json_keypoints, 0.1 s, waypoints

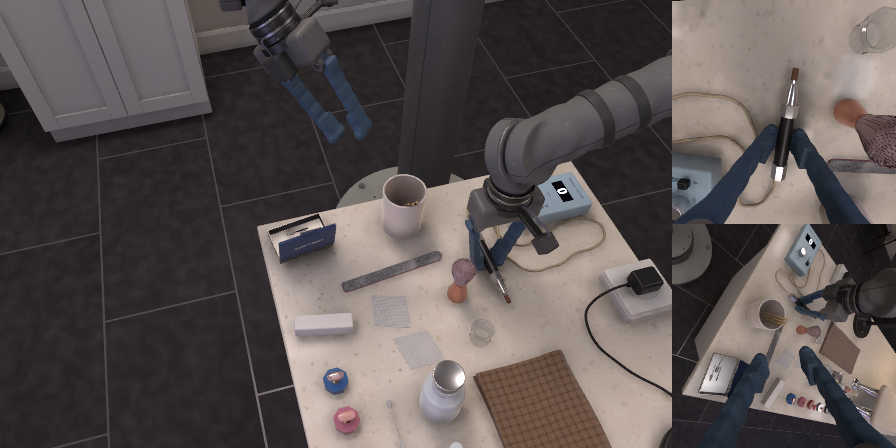R 559 -20 993, 5 58 -81, 16 80 58, 40. L 554 223 777, 0 0 -100, 58 -81 0, 17. Camera 1153 206 1611, -55 -23 -80, -36 93 -2
{"right": {"points": [552.9, -90.1, 1090.8, 554.8, -44.1, 975.9, 564.2, 3.7, 1010.9]}, "left": {"points": [553.5, 223.0, 896.7, 564.7, 207.6, 776.8, 542.8, 238.0, 776.6]}}

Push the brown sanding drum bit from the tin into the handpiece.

{"right": {"points": [552.4, -90.4, 1090.6, 555.0, -44.2, 975.8, 563.9, 3.6, 1011.0]}, "left": {"points": [553.5, 223.3, 896.8, 568.0, 203.3, 776.9, 539.7, 242.7, 776.8]}}
